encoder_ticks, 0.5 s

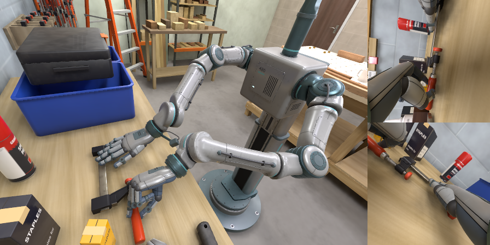R joints 102 -11 42 43 -84 -46 88, 755 62 -23, 23 -1 -97, 97 -4 23, 27, tips 55 104 75, 27 141 91, 4 150 97, -18 142 92, -39 120 81. L joints 59 33 131 73 -2 62 167, 777 259 17, 45 52 -73, -88 42 -24, 0, tips 18 -39 119, 15 -69 123, 7 -32 72, -8 -28 65, -17 -31 57. Torso joints 787. Camera 801 469 470, -40 -68 -61, -89 44 9
3207,1927,2531,2542,1091,1525,3045,27,55,104,75,27,141,91,4,150,97,-18,142,92,-39,120,81,2715,2423,3533,2882,2021,2752,3947,0,18,-39,119,15,-69,123,7,-32,72,-8,-28,65,-17,-31,57,787

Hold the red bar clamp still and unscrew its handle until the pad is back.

3196,1926,2542,2526,1110,1517,3019,23,55,104,74,27,141,91,4,143,105,-18,143,92,-40,119,81,2958,2227,3464,2437,2233,2940,3583,0,21,-68,102,22,-30,107,7,-32,70,-8,-29,63,-17,-31,57,787
